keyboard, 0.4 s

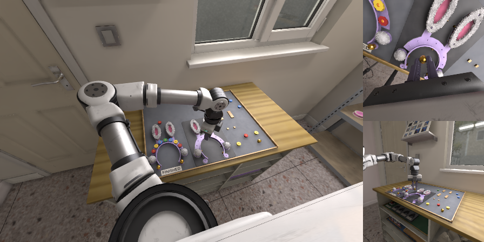R 125 517 354, 0 100 0, 50 0 86, 17. Base. Camera 598, 0 75 66, 100 0 0

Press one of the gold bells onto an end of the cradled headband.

> d69 f9 s53 e9 x16
